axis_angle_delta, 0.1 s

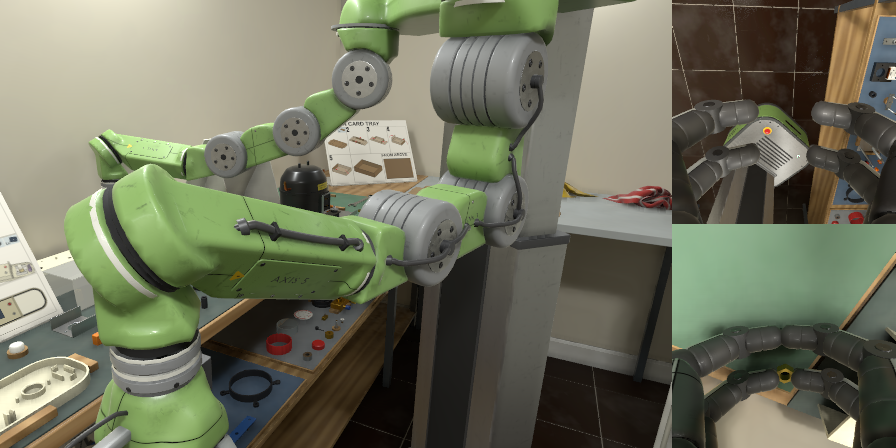R 593 -512 832, 0 0 -100, 27 96 0, 0, tips 18 -8 130, 18 5 130, -18 13 130, -18 -12 130. L 496 389 898, 1 -2 -100, 71 -71 2, 35, tips 18 26 131, 18 -25 131, -18 -26 131, -18 25 130. Base. Camera 479 703 1248, -34 -89 -29, -94 35 2

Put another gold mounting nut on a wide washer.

right position: 0.1 0.0 0.5; rotation: 0.44 0.90 -0.03 0.1; thumb: 0.0 0.2 -0.1; index: 0.0 -0.3 -0.2; middle: 0.0 -0.3 -0.2; ring: 0.0 0.4 -0.1
left position: 0.0 0.0 0.0; rotation: 0.46 0.89 0.02 0.1; gripper: 3.6; thumb: 0.0 0.0 0.0; index: 0.0 0.0 0.0; middle: 0.0 0.0 0.0; ring: 0.0 0.0 0.1
base: 0.0 0.0 0.0
